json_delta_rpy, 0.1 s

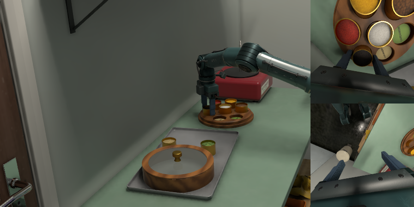R 415 31 290, 0 0 -100, 0 100 0, 110. L 533 507 42, 0 0 -100, -99 -13 0, 61. Base. Camera -1095 1052 705, 92 -18 -34, -22 -97 -8

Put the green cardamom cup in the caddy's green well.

{"left": {"position": {"x": 0.0, "y": 0.0, "z": 10.0}, "grip": 0.60}}
